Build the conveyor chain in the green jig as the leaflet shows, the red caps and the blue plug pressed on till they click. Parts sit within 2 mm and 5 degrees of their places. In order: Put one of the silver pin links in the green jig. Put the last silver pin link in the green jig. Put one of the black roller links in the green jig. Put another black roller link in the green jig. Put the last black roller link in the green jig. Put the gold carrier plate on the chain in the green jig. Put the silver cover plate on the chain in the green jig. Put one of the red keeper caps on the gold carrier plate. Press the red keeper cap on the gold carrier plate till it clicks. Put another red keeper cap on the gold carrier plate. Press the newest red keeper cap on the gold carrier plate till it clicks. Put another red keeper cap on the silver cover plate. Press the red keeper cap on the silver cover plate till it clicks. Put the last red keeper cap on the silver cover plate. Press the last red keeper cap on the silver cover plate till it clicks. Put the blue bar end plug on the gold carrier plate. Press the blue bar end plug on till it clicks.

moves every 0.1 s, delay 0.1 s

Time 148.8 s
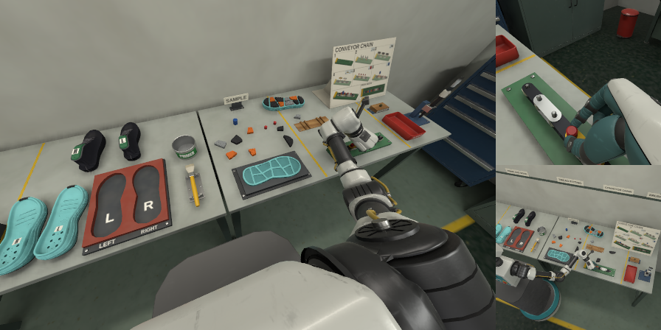C555 R630638375536582545577501436005t515530625i516556626m507545562r490542556l478541551e582607291

Rt500498500i500502500
Rt500496500i499504500
Rt500493500i499511499m500500502r500499502l500499502
Rt500495500m500497504r500499504l500499504
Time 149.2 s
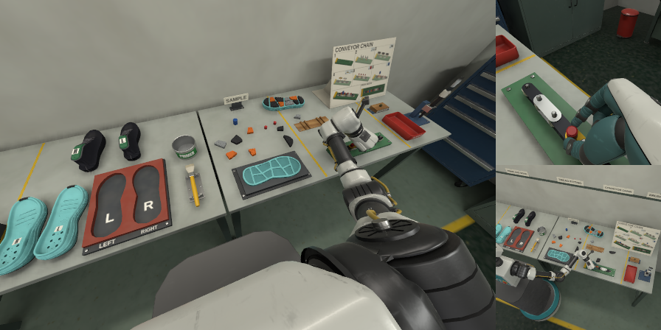C555 R630638375536582545577501436012t515526625i515561626m507545563r490542557l478541552e582607291

Rt500501500i499506500m500500505l500499503
Ri500501500m500498505r500499506l501499505
Rm499500507l501499504
Rr500499505l501499504
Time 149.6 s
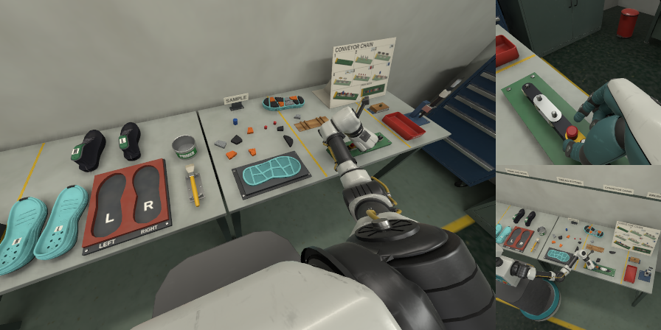C555 R630638375536582545577501436014t515526625i515567626m507543568r490541562l478540556e582607291

R500494499m500501504r500500502
R500487499r500500502
R496483501
R491486506m500500501
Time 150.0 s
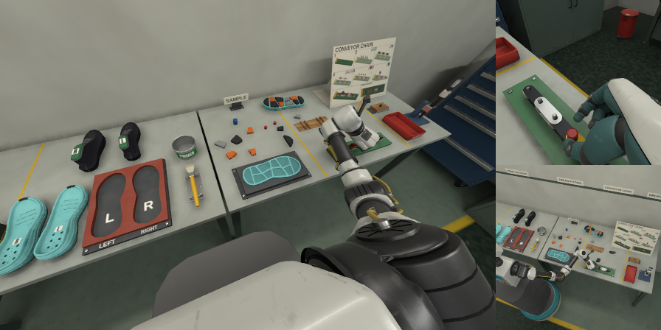C555 R630635376536582545577501436014t515527625i515567625m507544573r490540566l479539559e582606291

R488493509
R489500508
R493504505
R497506501500500501500
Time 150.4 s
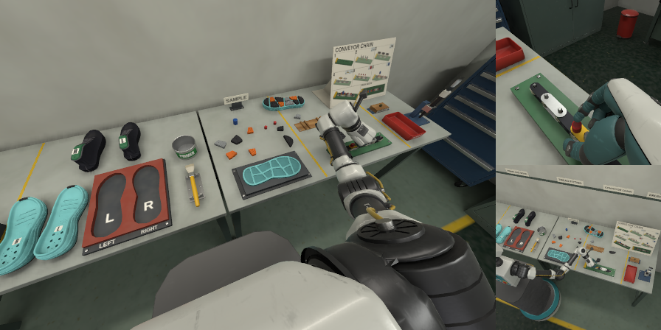C555 R626634379536582544577501436014t515526625i515567625m507543574r490540566l479539559e579606294

R499506499501500502500
R499510498500500503500
R499513498i499499500
R498516499499500503500
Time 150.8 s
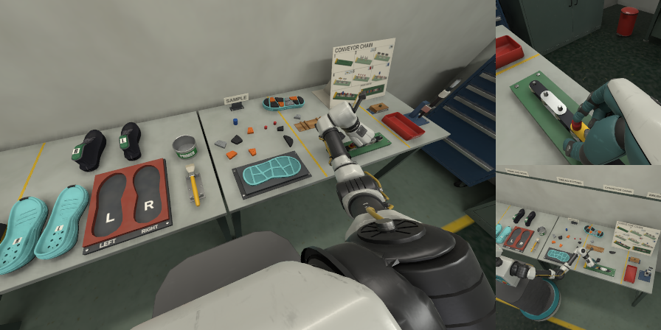C555 R627635379536582545576502435013t515526625i516566625m507543574r490540566l479539559e578606296

R498516500
R497515500499499504500
Ri497503501
hold
